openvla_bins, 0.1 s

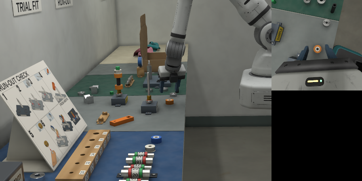R 148 -7 1900, -6 73 68, 98 -8 18, 58. Camera 514, -5 -97 -23

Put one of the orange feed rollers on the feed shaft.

129 137 130 128 128 128 125
